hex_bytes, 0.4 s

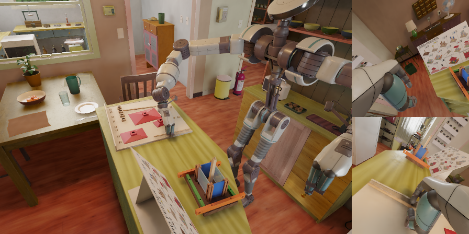R -26 810 1000, 0 100 0, 28 0 -96, 6, tips 24 39 133, 26 77 135, 9 54 93. L 406 475 364, 0 100 0, 77 0 63, 15, tips 21 -33 153, 23 -83 155, 8 -54 93. Base. Camera 822, 1 56 83, 100 -2 0

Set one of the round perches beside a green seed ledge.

7FB78A80F800800800F2A800800800800800800800800800800800800800800800E09800800800800800800800800800800800800
